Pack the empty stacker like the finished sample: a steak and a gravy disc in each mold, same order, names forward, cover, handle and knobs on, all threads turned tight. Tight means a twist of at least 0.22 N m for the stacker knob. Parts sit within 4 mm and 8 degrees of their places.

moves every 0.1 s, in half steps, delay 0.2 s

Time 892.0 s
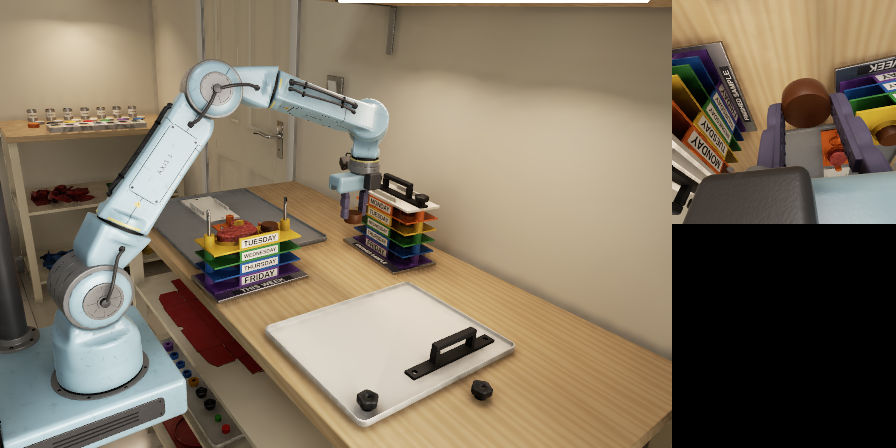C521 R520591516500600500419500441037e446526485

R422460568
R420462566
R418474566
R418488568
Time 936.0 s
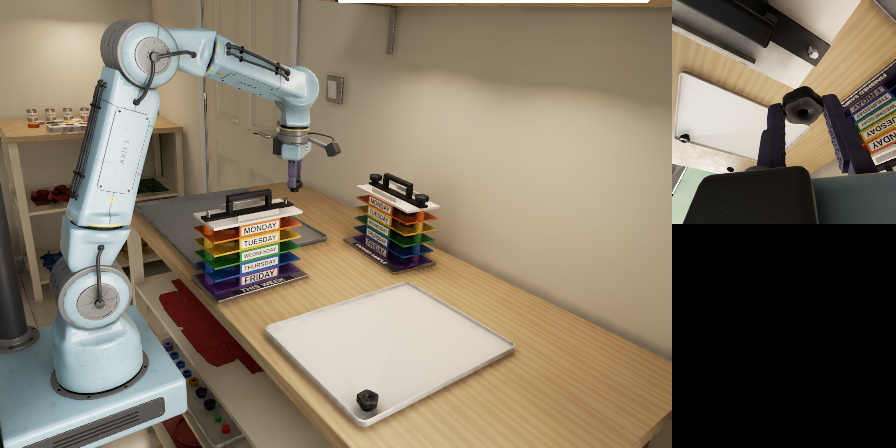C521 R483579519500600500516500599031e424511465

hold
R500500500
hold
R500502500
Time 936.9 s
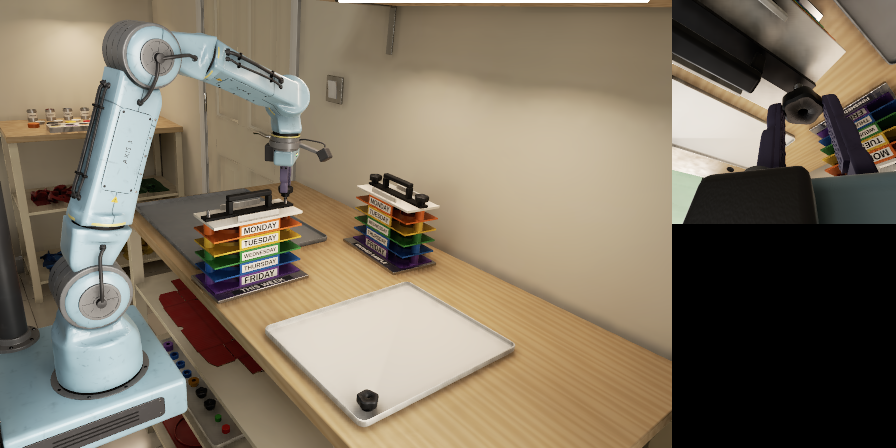C521 R479584523500600500508500600031e425512467

R500508500
hold
hold
hold
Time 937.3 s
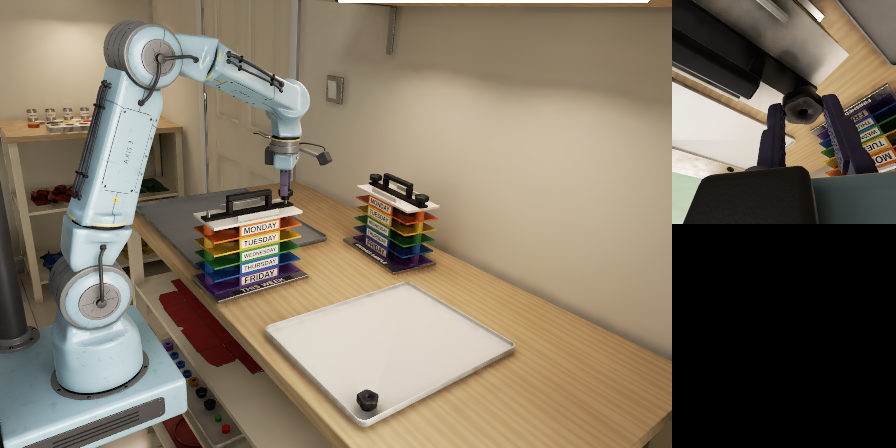C521 R479586523500600500508500600031e425512467

R500506500
R498512500500508500500
R494510503500542500500
R490508503498578500500e489502511
R488506505498594502500
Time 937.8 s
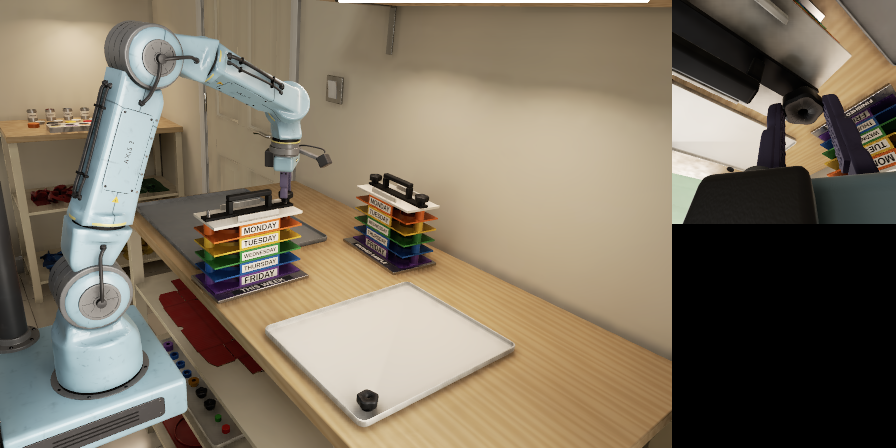C521 R479587523501600500510500600031e425512467

R489508507498600500500
R491508509498600500500
R493506511498602502500
R495506513498602502500
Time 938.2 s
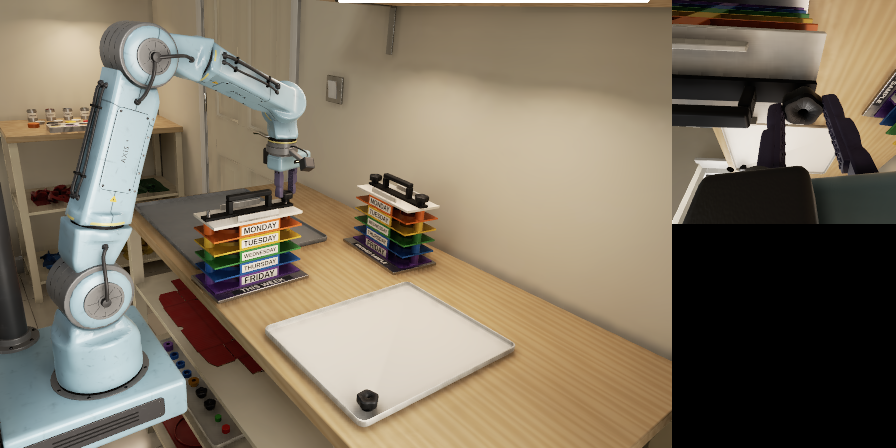C521 R477587524501600500567499574031e423512469

R499508514498602500500
R501508514498600500500
R503508514498604502500
R507508511498602500500
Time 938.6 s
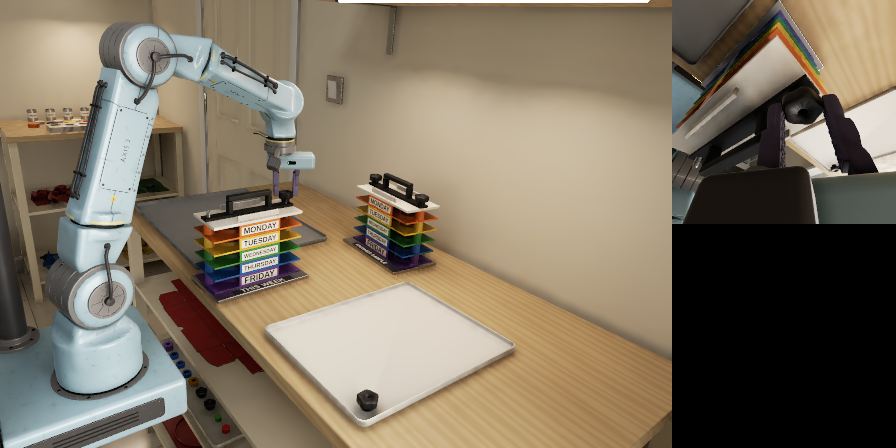C521 R476587526501600500600499509031e422512471

R509508511498604500500
R511508509498606502500
R515508507498608500500
R515508505498608500500
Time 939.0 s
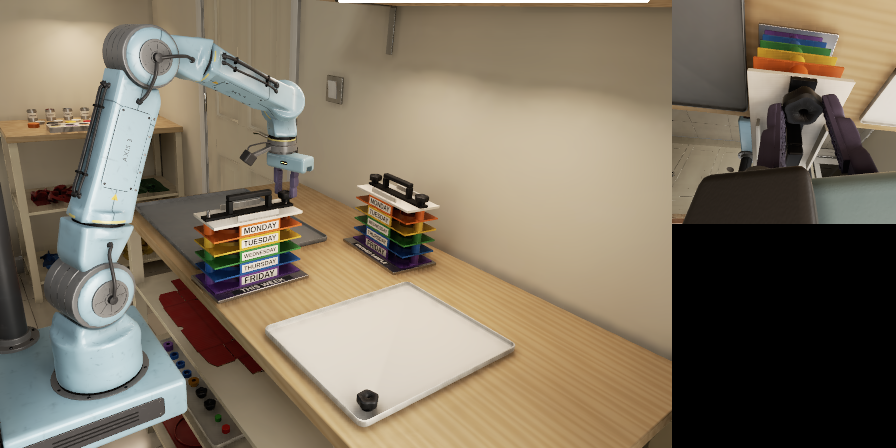C521 R477587529501600500578500438031e422513474

R516508500498610500500
R516508498498610500500
R516508494498610500500
R515508490498612500500
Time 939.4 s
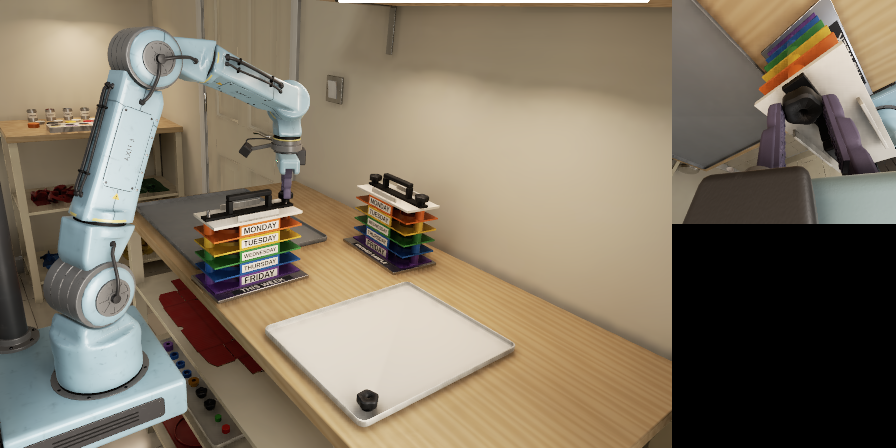C521 R480587531500600500509500400031e422514478

R513508489498610500500
R511508487498612500500
R509508485498612500500e488502517
R504508483498610500500
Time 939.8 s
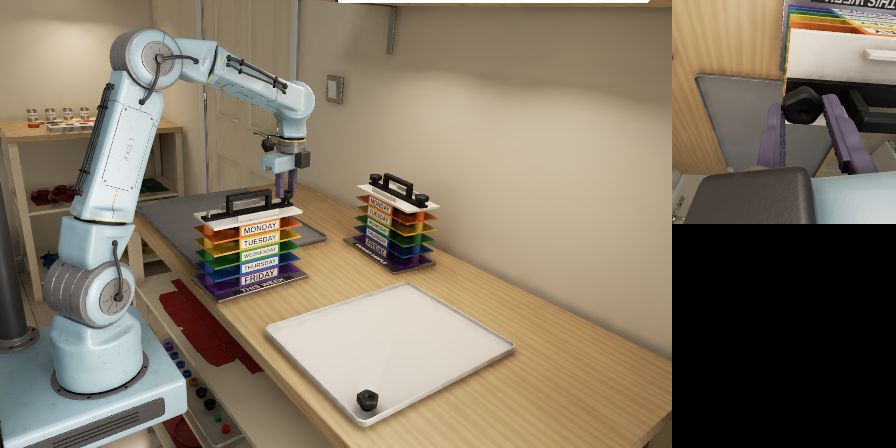C521 R482587530500600501434501424031e421515480

R502508482498610500500
R498506482498612500500
R494506484496610500500
R492506485498610500500
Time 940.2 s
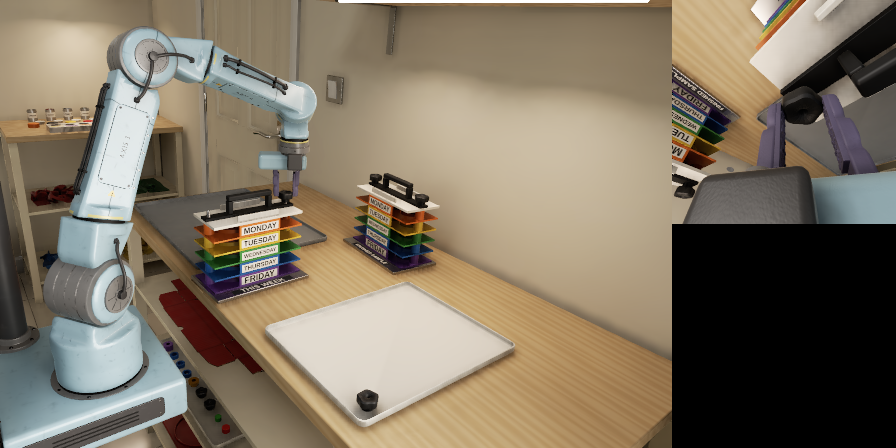C521 R484587527500600501400500497031e419515482

R491506487498610500500
R491506491498576500500
R496506496498534500500
R498506498
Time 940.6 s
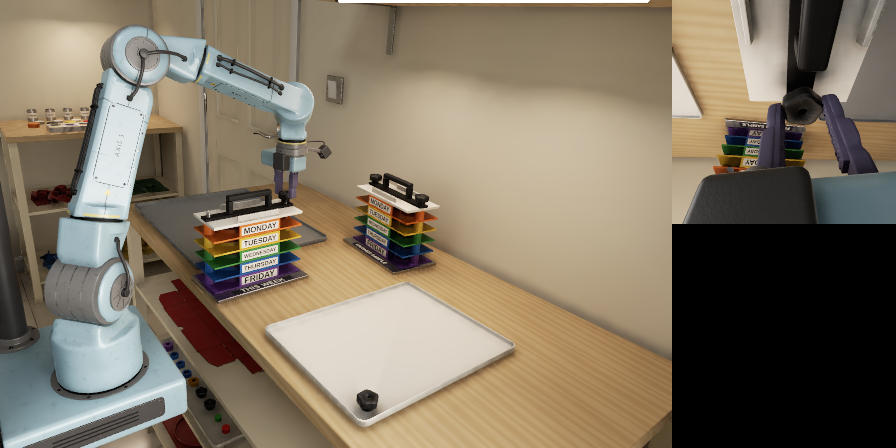C521 R483587524500600501429500570031e415515484

hold
R500500500500500500500
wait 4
R500500500500500500510
hold
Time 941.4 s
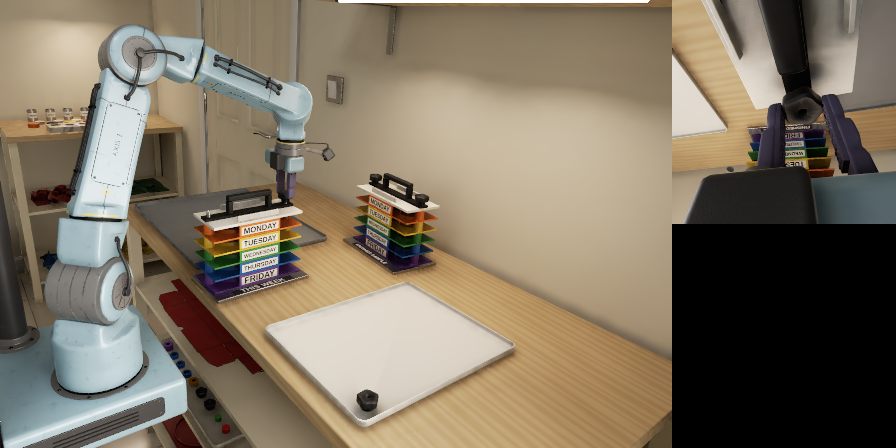C521 R482587523500600501440500580031e414515484

hold
hold
R504502500498486500500
R510508499498464500500
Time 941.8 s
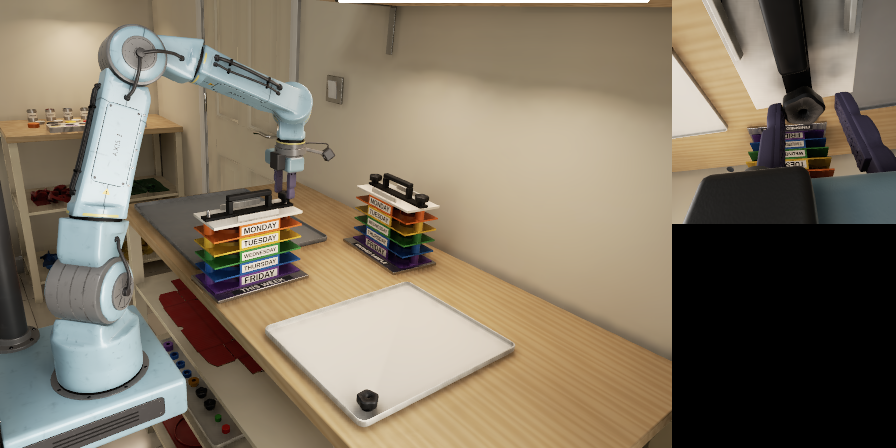C521 R482587523500600501440500580041e414515484

R512510503500438502500
R511504509500412502500
R510500515500398500500
R506502518502396500500
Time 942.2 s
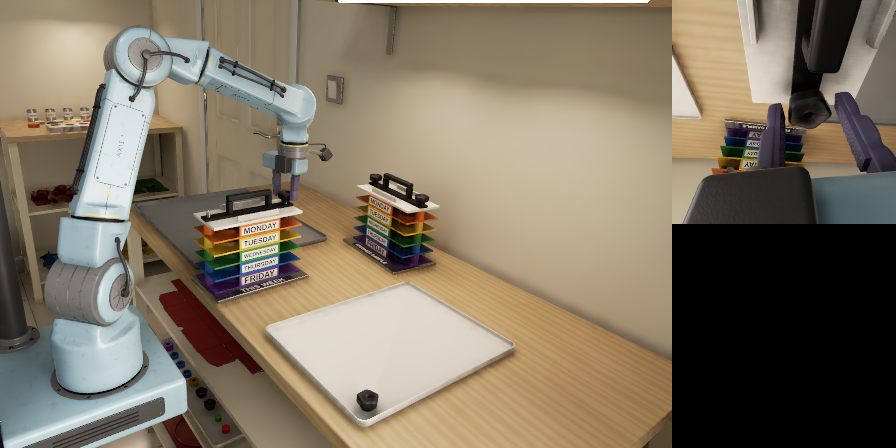C521 R484589524500600500416500554041e416515484

R502502518502394502500
R498500518500392502500
R492500519500388500500
R490500517500388500500
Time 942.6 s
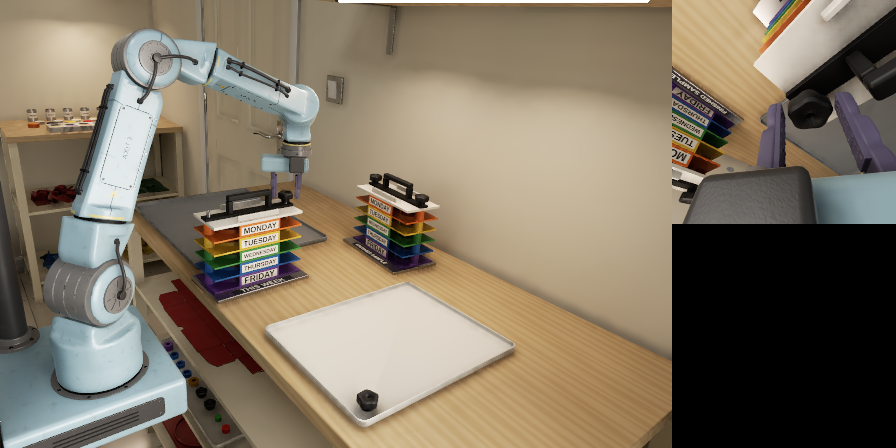C521 R485589528500600500402500479041e420516483

R487500513500388500500
R485500510500390502500
R480500506500388502500
R480500504502390502500
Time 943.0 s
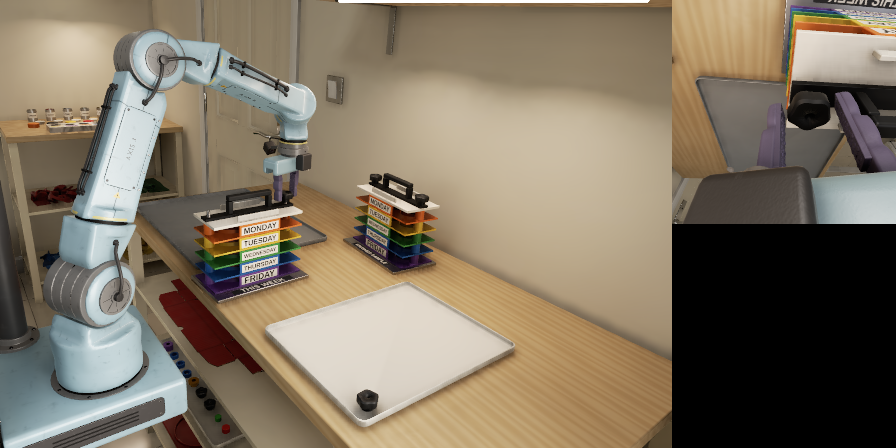C521 R482589531500600500451500413041e422515481

R482500500502390500500
R481500496500392500500
R483500492500394500500
R485500489500396500500
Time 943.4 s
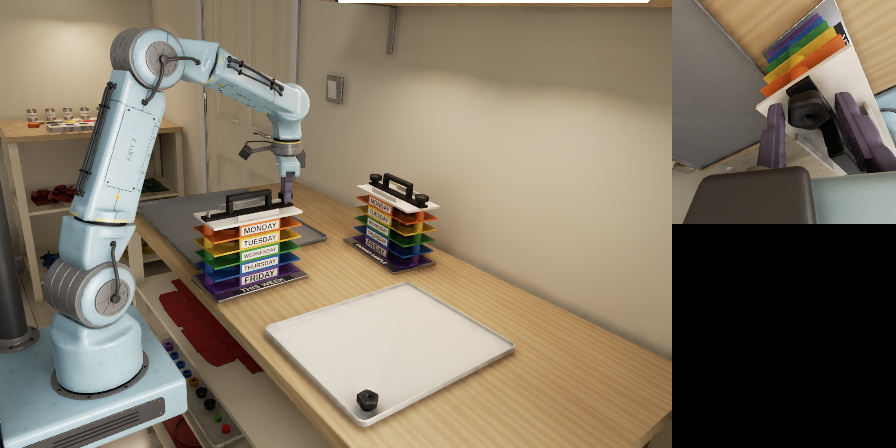C521 R478589531500600500531500405041e423514478

R489498487502400502500
R490498485502400502500
R494500482500400500500
R496500482500400500500
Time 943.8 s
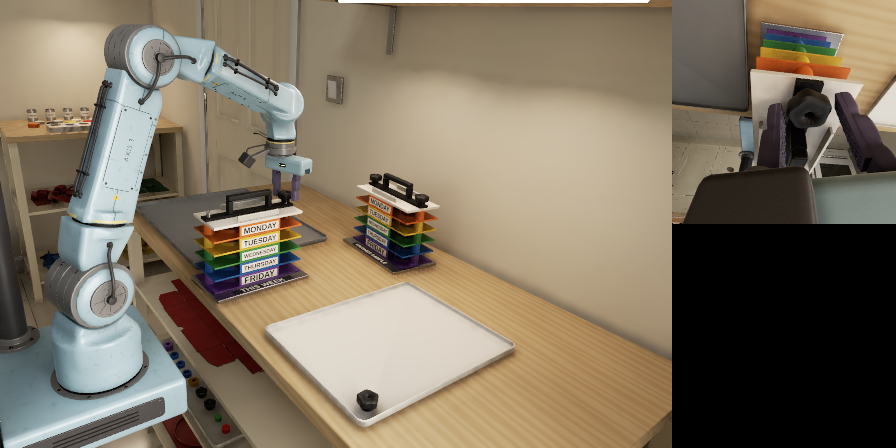C521 R475588529500600500589500454041e423513473

R500500484500402500500
R504500483502404500500
R507500485502402500500
R509500485500404500500
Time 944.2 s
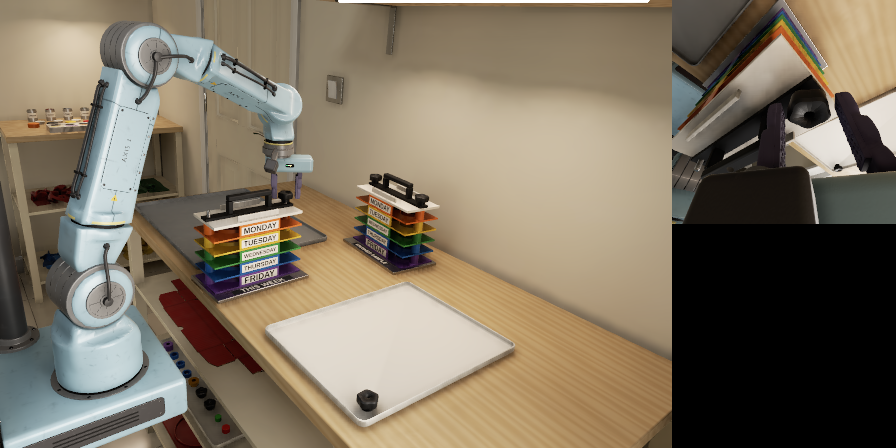C521 R475589525500600500597500526041e422512470

R511500487500402502500
R513500491500404502500
R515502492502404500500
R516500496502404500500e506502503
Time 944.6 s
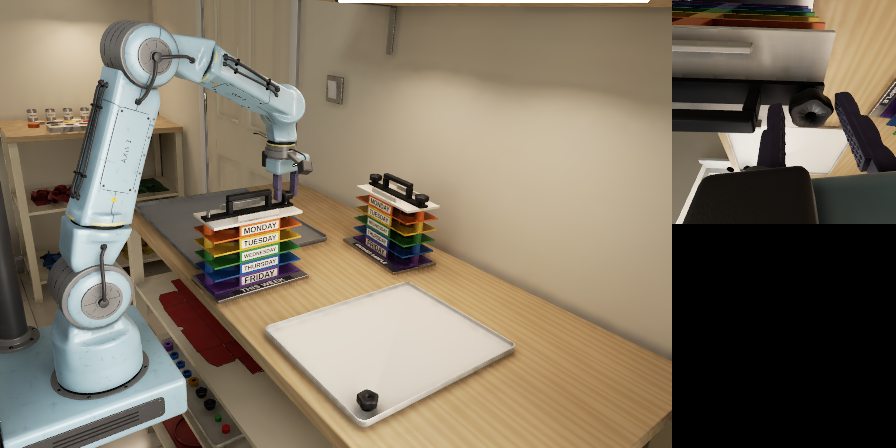C521 R477589522500600500555500584041e423512467

R512500499500430500500
R506500501500466500500
hold
hold
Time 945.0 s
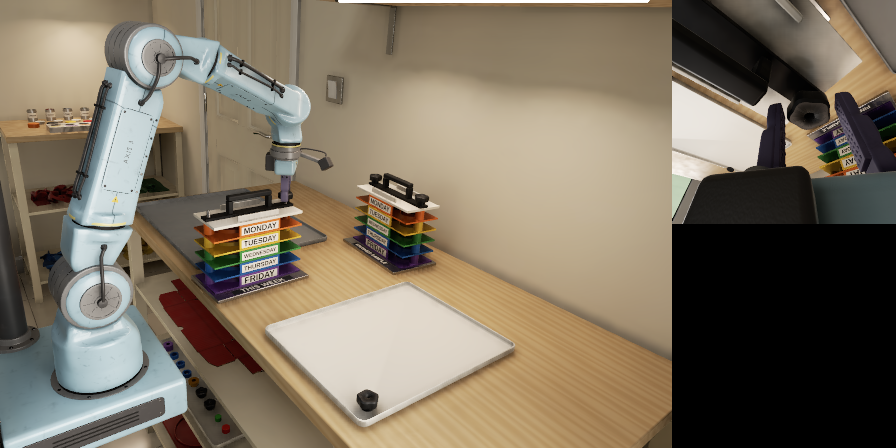C521 R480589522500600500499500600041e425512468

hold
R498500504
R499498506500500500460
R499498506
R500500502
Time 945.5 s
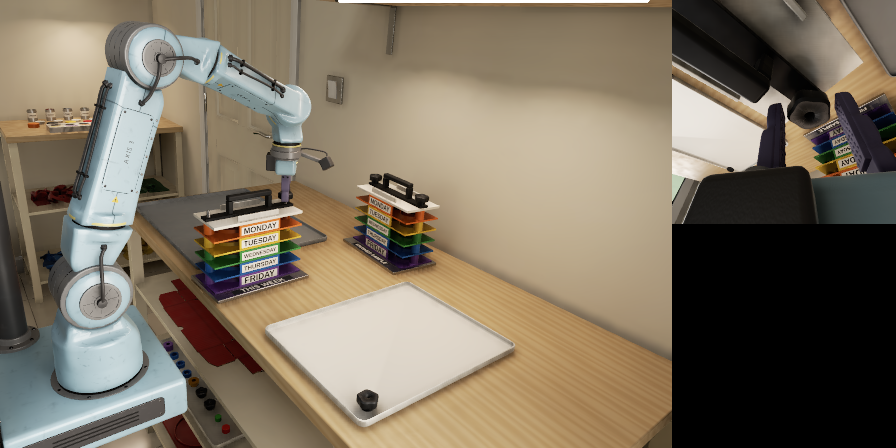C521 R480589522500600500498500600041e425512468

hold
hold
hold
R498500498500508500500
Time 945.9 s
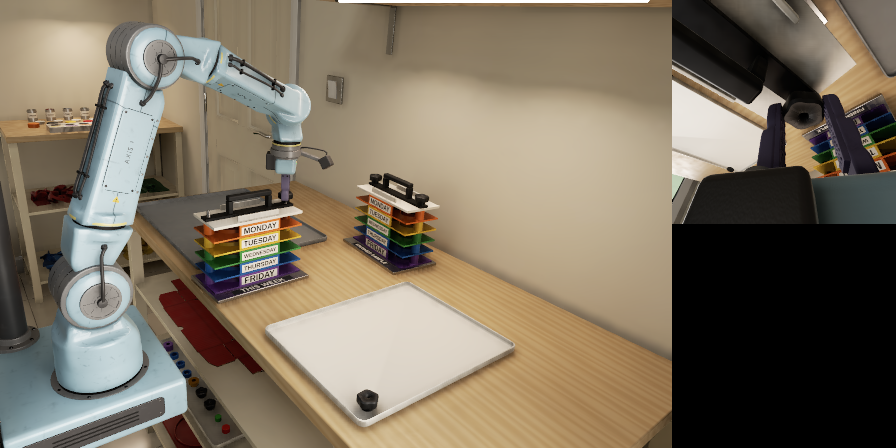C521 R480588523500600500498500600031e425512468

R494502499500542500500
R490502501500576500500
R488502503498594500500
R488502505498600500500
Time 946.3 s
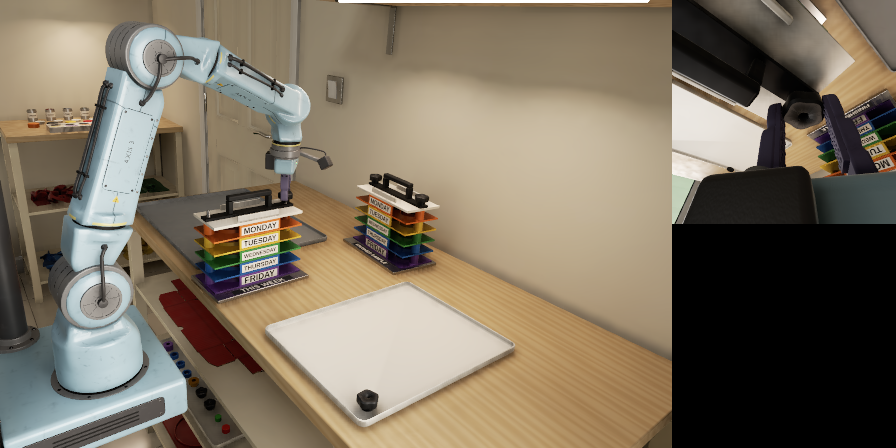C521 R479588523500600500511500599031e425512468

R489502507498600500500
R491502509498598500500
R493502511498598500500
R495502511498596500500
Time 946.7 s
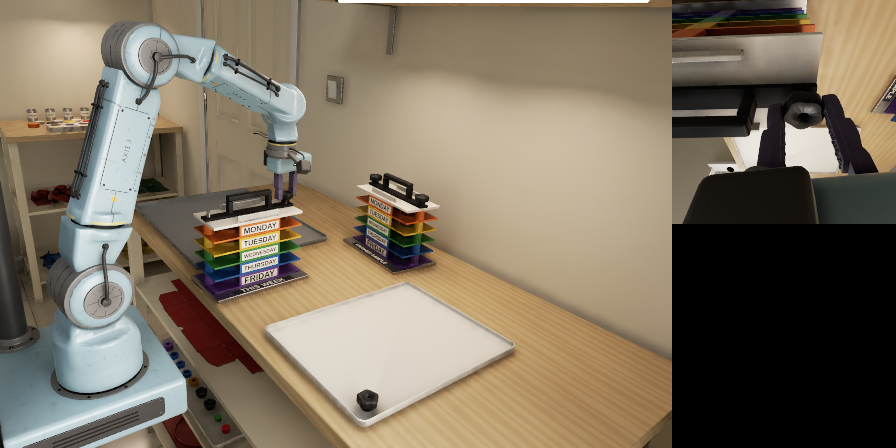C521 R477588524500600500573500568031e423512469

R497502510498596500500
R499502512498600500500
R501502512498600500500
R503502510498594502500
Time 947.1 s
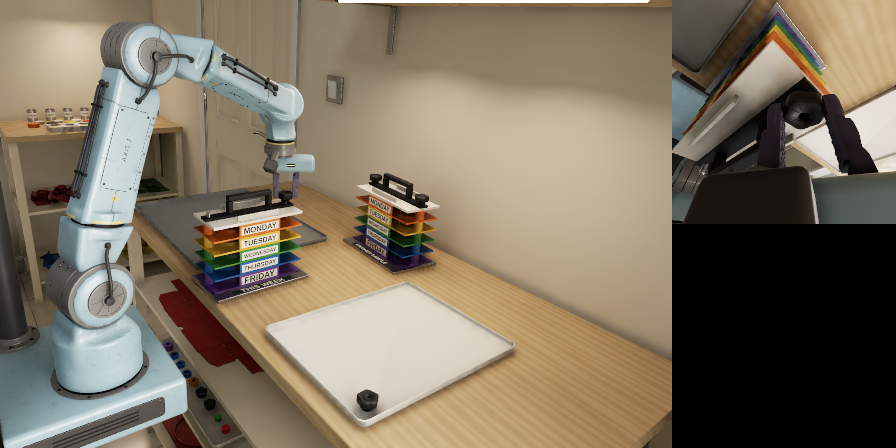C521 R476588527500600501600500502031e422512471

R503502508498572502500
R502502504498548502500
R500502502498536502500
R500502502498534502500
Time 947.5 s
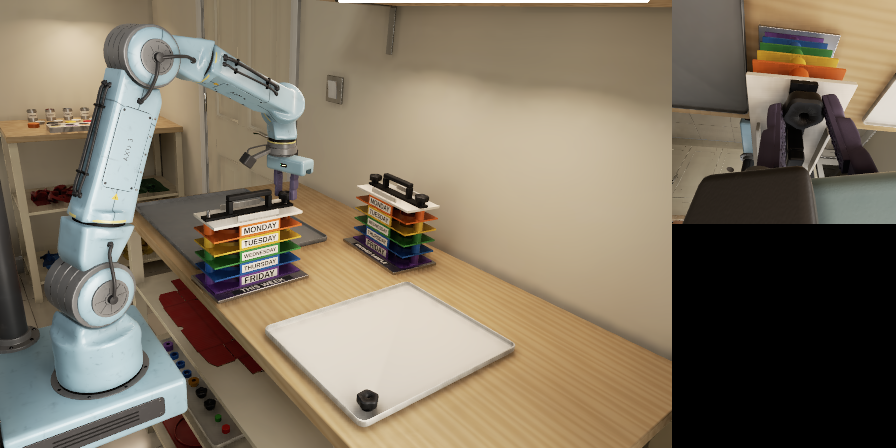C521 R477588529501600501580500440031e422513474

R500502502498534502500
R502502502498536502500
R502502504498546502500
R506502503498572502500
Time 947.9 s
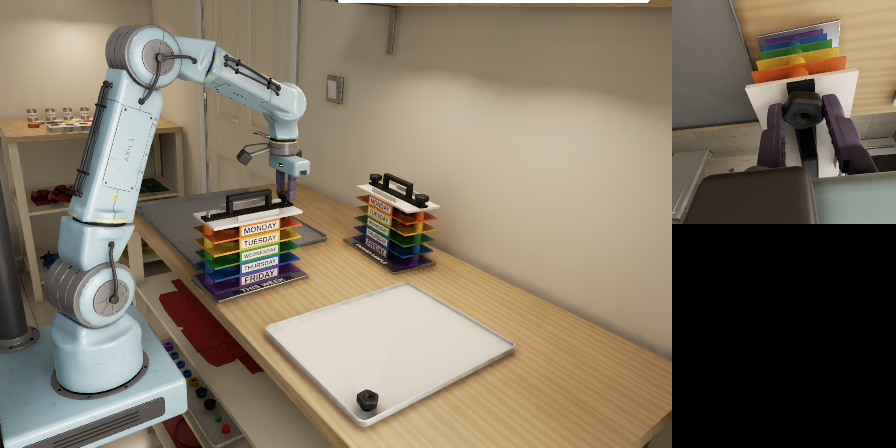C521 R478588530501600501562500421031e422513475

R510502503498596500500
R512502501498604500500
R512502499498606502500
R512502497498610500500
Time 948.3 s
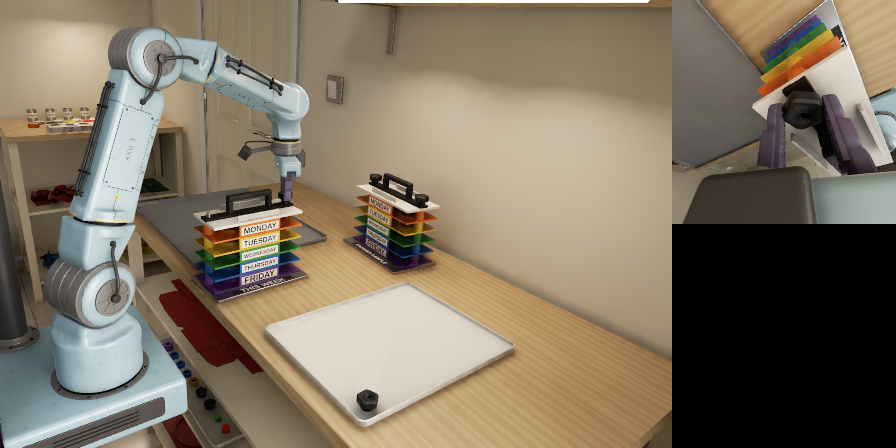C521 R479588531501600501515500401031e422514477

R511502493498612500500
R509502491498612500500
R507502489498610500500
R505502489498588502500
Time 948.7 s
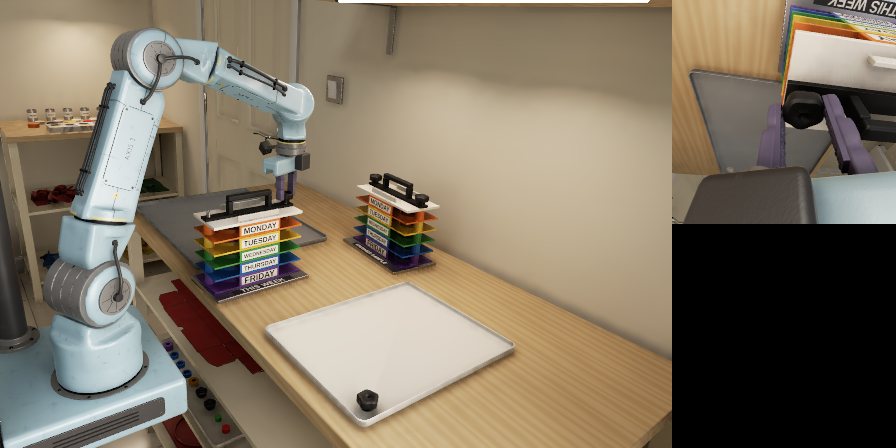C521 R482588530500600501439501421031e422515480

R501502494498558502500
R502502496498542500500
R500502496498536500500
R500500496498536500500
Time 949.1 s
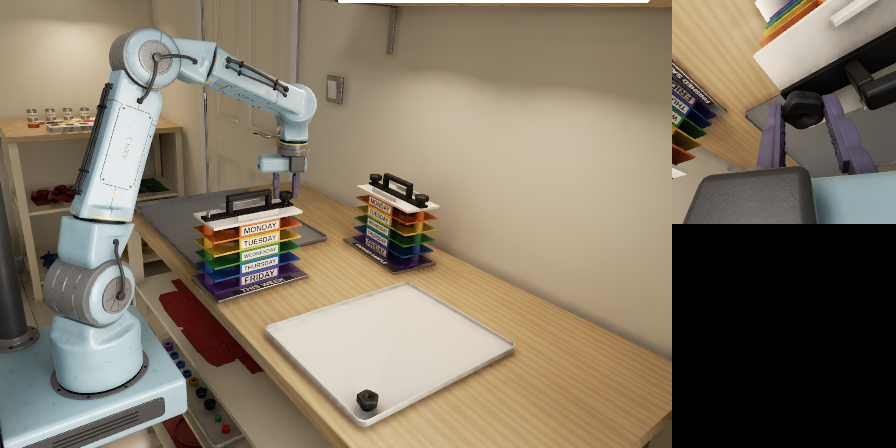C521 R484589528500600500403501475031e420515482

R500500496500536500500
R499500494500544500500e491502511
R497502492500570500500
R495502488500594500500
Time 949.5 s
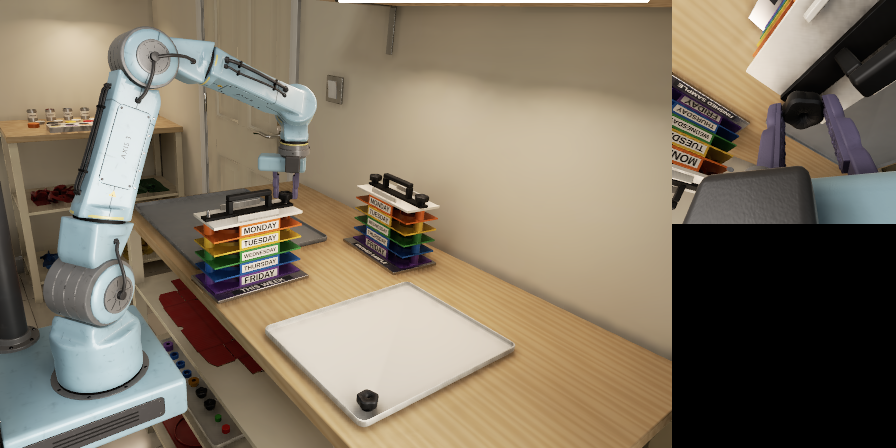C521 R484589526500600500400500502031e419515482

R493500489498604500500
R491500489498602500500
R493500493500570500500
R498500498500530500500
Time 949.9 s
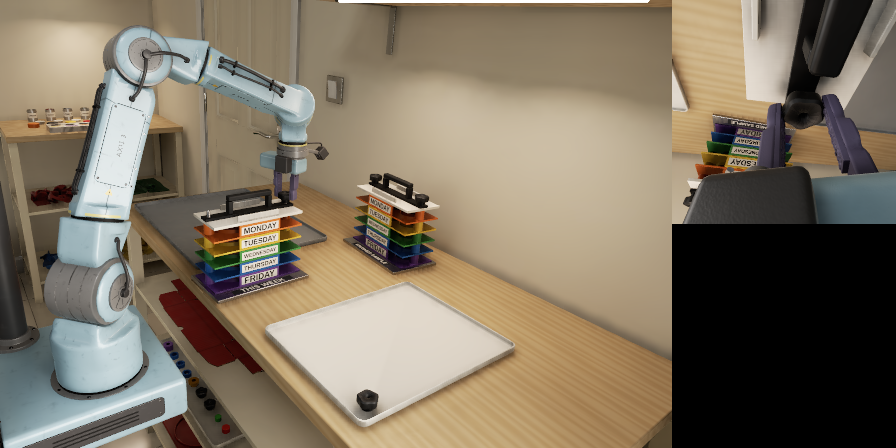C521 R483589524500600500421500561031e416515484

R500500500
hold
R500500500500500500510
hold
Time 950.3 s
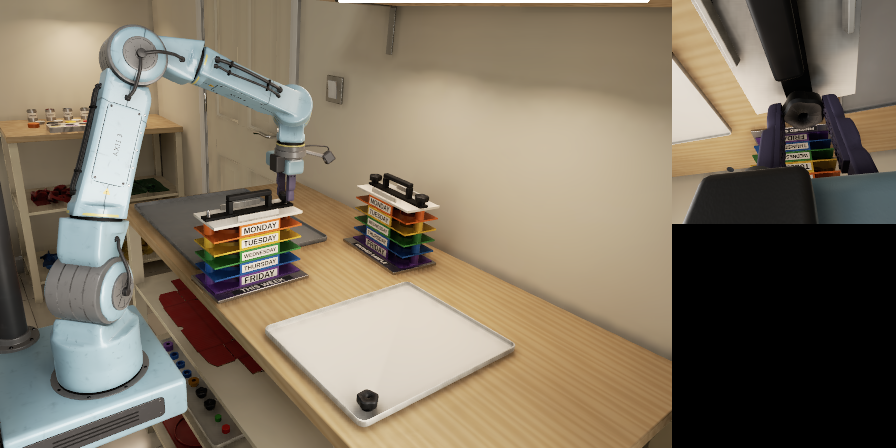C521 R482589523500600500444500583031e414515485

hold
hold
R500500500500498500500
R504500500500480500500
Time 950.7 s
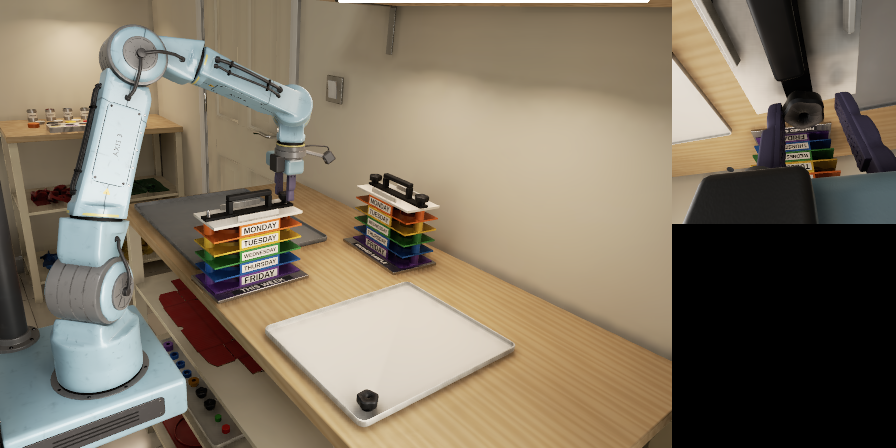C521 R482589523500600500444500583041e414515484

R510500499500456500500
R513500505500428500500
R511500511500408500500
R508502515500398502500
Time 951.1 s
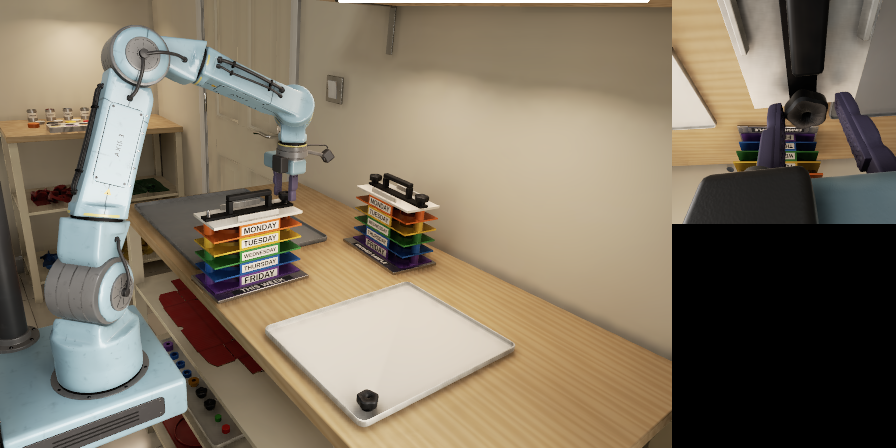C521 R483589523500600500426500567041e415515484

R506502518500394502500
R502500518500394500500
R496500519502392500500
R494500519502392502500
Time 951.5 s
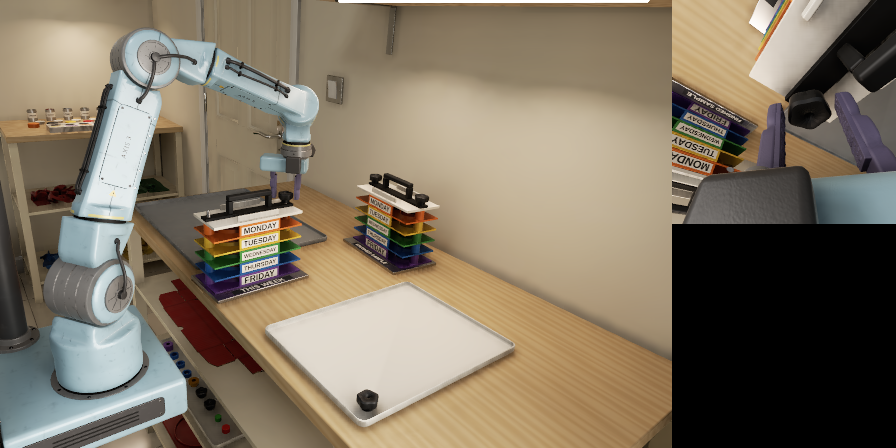C521 R485589527500600500400500497041e420515483

R492500517500392502500
R487500513500390500500
R483498510502390500500
R480500506502388500500
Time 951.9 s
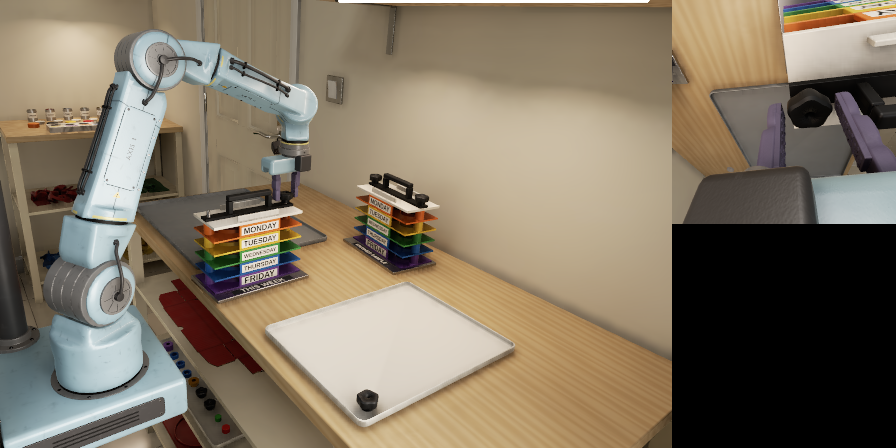C521 R483589530500600500434500425041e422515482

R480500504500390500500
R480500500500390500500
R481500496500390500500
R485500491500394500500
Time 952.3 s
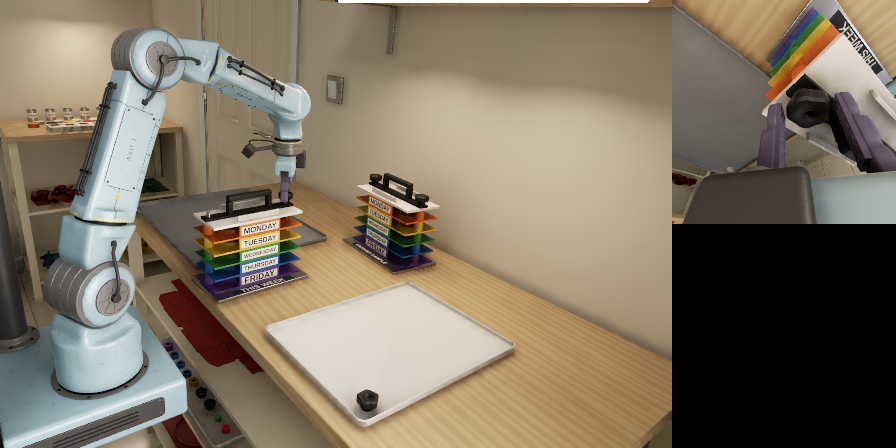C521 R479589532500600500512500401041e423514479

R487500489500396502500
R489500487500400502500
R490500485502400500500
R492500483502398500500
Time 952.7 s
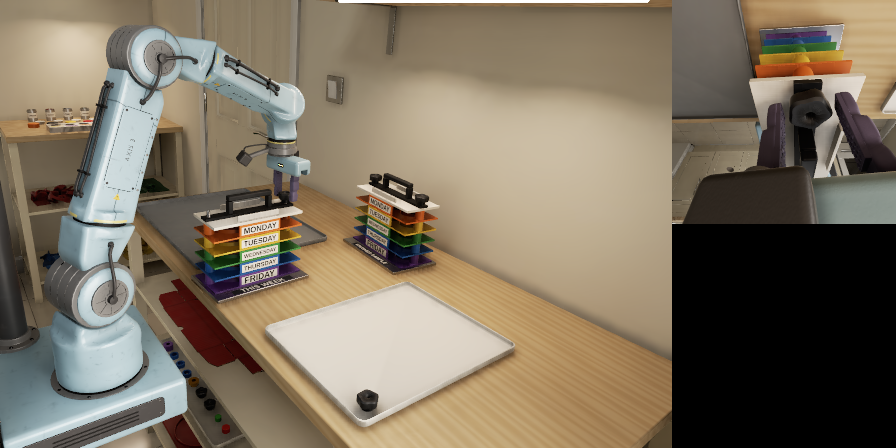C521 R476589530500600500579500439041e423513475

R498500482500398500500
R502500482500402500500
R502498484502404502500
R507498485502404502500
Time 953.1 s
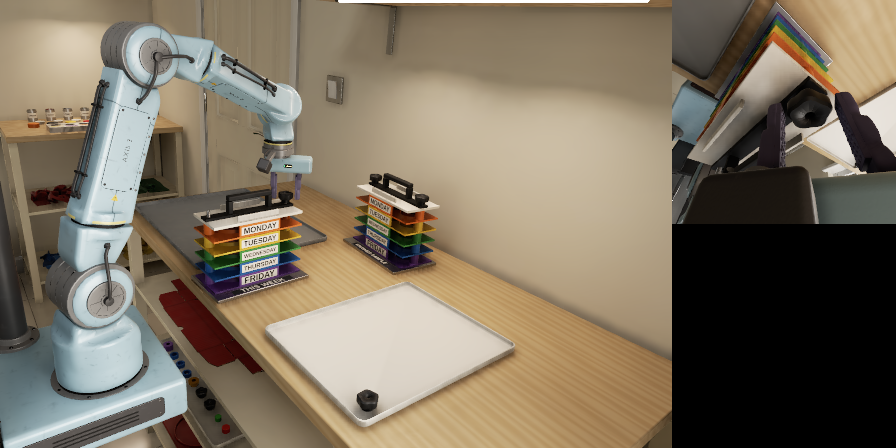C521 R475589526500600500599500510041e422512470

R511500487500404500500
R509502491500422500500
R504500496500460500500
hold
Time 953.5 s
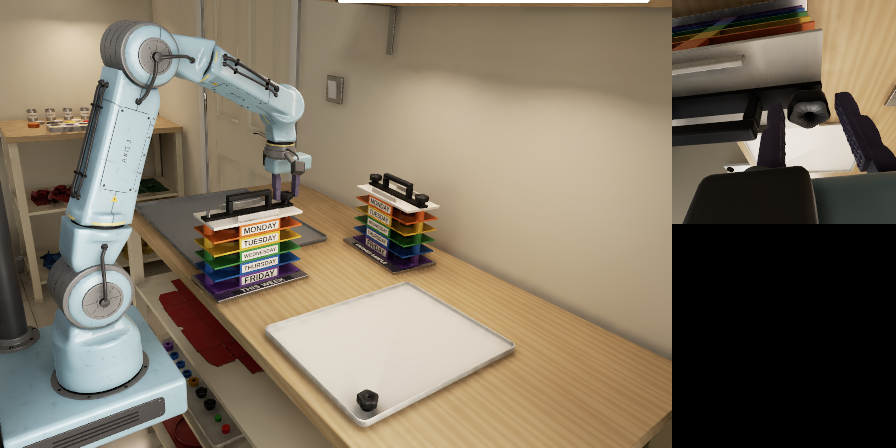C521 R476589523500600500569500572041e423512468

hold
hold
R504500502
R505500506502500500460
hold
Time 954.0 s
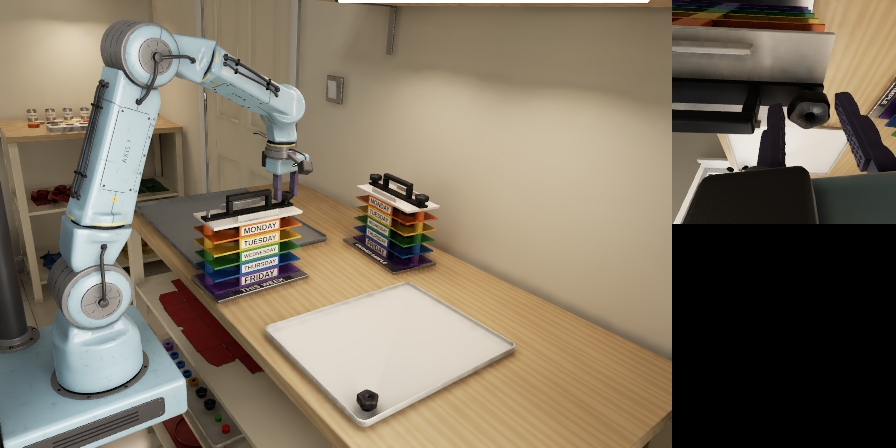C521 R477589523500600500561500579041e424512468

R500500502500500500500
hold
R500500498500506500500
R496500502498540500500
